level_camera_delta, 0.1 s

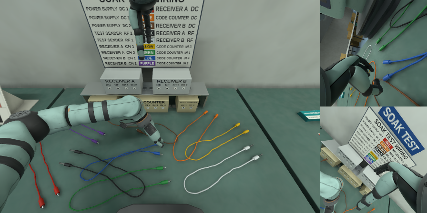R -41 121 314, 0 100 0, 0 0 100, 81, tips 13 -10 103, 18 89 104, 3 90 105. L -8 504 263, 27 94 21, -61 0 79, 14, tips 14 -21 90, 14 -58 92, 6 -36 62. Base. Head 0 39. Camera 553, 0 73 68, 100 0 0

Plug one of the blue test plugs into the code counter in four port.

R500500500500500500500 L501514500500502500499t500499500i500501500m500500500 B500500500
